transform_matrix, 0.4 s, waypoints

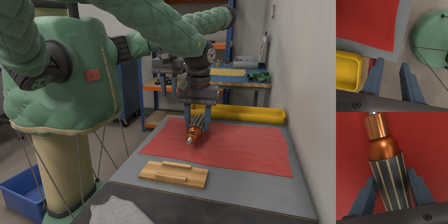R 619 -138 43, 0 0 -100, -100 -10 0, 46. L 471 -15 97, 0 0 -100, -99 -10 0, 26. Base. Camera 824 -785 332, -40 85 -34, 91 42 -2
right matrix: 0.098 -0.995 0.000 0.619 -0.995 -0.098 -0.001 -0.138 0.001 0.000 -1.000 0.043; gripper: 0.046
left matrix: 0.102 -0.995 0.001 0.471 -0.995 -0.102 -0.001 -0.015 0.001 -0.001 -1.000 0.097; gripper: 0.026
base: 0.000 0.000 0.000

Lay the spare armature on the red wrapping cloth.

right matrix: 0.097 -0.995 -0.001 0.620 -0.995 -0.097 -0.001 -0.139 0.001 0.001 -1.000 0.034; gripper: 0.036
left matrix: 0.102 -0.995 0.001 0.471 -0.995 -0.102 -0.002 -0.015 0.002 -0.001 -1.000 0.097
